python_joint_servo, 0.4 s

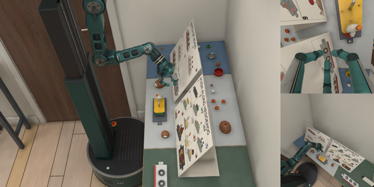R joints -2 -13 117 -34 -62 -128, 405 -51 113, 25 -5 -97, -71 67 -22, 28, tips 0 -22 152, 19 11 152, -19 11 152. Torso joints 818. Base. Camera 450 -1311 1417, -12 67 -73, 99 5 -12
arm.servo_j([-0.036, -0.234, 2.042, -0.591, -1.079, -2.226])
arm.gripper.move(0.028)
arm.move_thumb(0.000, -0.022, 0.152)
arm.move_index(0.019, 0.011, 0.152)
arm.move_middle(-0.019, 0.011, 0.152)
torso.move(0.818)
base.move(0.000, 0.000, 0.000)

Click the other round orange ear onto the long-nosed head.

arm.servo_j([-0.385, -0.256, 2.036, -0.600, -1.023, -2.202])
arm.move_thumb(0.000, -0.023, 0.153)
arm.move_index(0.019, 0.010, 0.152)
arm.move_middle(-0.020, 0.011, 0.152)
